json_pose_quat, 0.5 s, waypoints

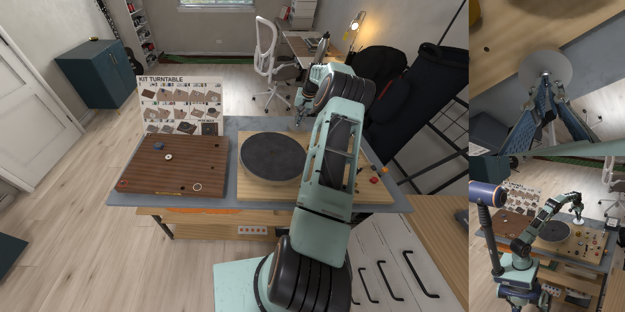R 699 -309 84, 24 -11 -97, 42 91 0, 7. Base. Camera -2 124 640, 66 -9 -74, -14 -99 0
{"arm": {"position": [0.699, -0.309, 0.084], "rotation": [0.128, 0.215, 0.968, -0.030], "gripper": 0.007}, "base": [0.000, 0.000, 0.000]}

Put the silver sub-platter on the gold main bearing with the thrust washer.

{"arm": {"position": [0.700, -0.308, 0.112], "gripper": 0.000}}
